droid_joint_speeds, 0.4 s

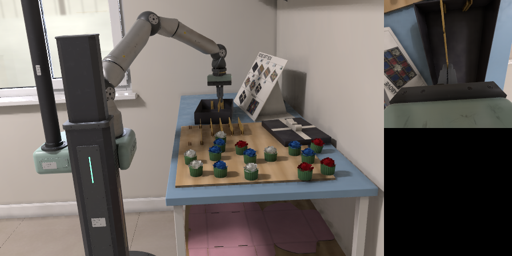R joints 31 48 -30 78 25 60 -57, 443 -469 81, 0 0 -100, 15 99 0, 1. Torso joints 472. Camera -1297 -344 475, 96 1 -29, -1 -100 -6

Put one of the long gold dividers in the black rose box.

[0.03, 0.10, 0.05, 0.03, 0.04, -0.13, -0.02, 1.00, 0.000]
